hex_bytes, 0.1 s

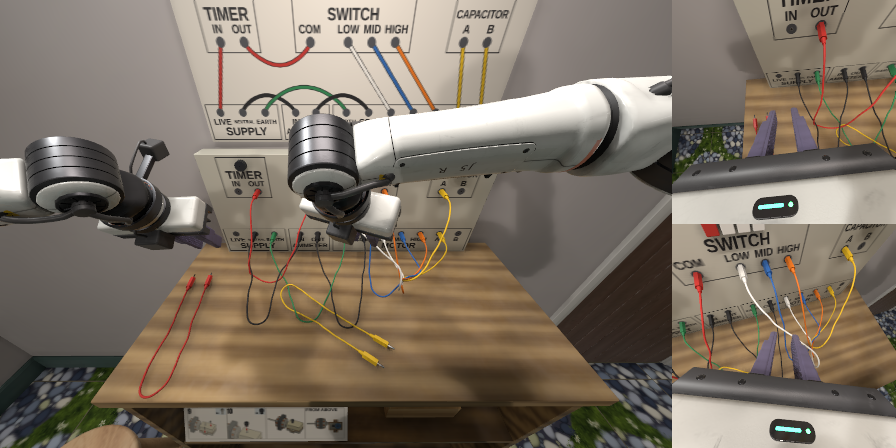R 57 272 345, 27 78 56, 90 0 -43, 27. L -271 300 364, -4 81 59, 100 0 7, 27. Base. Head 1 35. Camera 1323, 0 57 82, 100 0 0

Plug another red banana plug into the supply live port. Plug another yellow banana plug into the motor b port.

78B8308327217F392FC9D75F7588E982B8397D2C9D800800800800800
